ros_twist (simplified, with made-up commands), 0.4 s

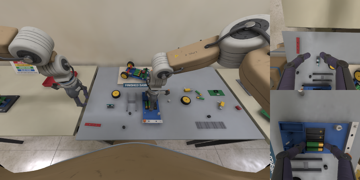R 361 -94 846, -1 1 -100, -100 2 1, 52, tips 0 -35 146, 0 34 147. L 338 269 935, 1 0 -100, 100 7 1, 26, tips 0 22 146, 0 -21 147. Base. Head 0 54. Camera 94 1 1373, 58 0 -81, 0 -100 0

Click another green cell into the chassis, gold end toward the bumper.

right_twist: {linear: {x: 0.000, y: 0.001, z: 0.014}, angular: {x: 0.00, y: 0.00, z: 0.00}}
right_gripper: {position: 0.053}
right_thumb: {thumb_x: 0.000, thumb_y: 0.000, thumb_z: 0.000}
right_index: {index_x: 0.000, index_y: 0.000, index_z: 0.000}
left_twist: {linear: {x: 0.000, y: 0.000, z: 0.000}, angular: {x: 0.00, y: 0.00, z: 0.00}}
left_gripper: {position: 0.025}
left_thumb: {thumb_x: 0.000, thumb_y: 0.000, thumb_z: 0.000}
left_index: {index_x: 0.000, index_y: 0.000, index_z: 0.000}
cmd_vel: {linear: {x: 0.000, y: 0.000}, angular: {z: 0.000}}
head: {pan: 0.00, tilt: 0.00}
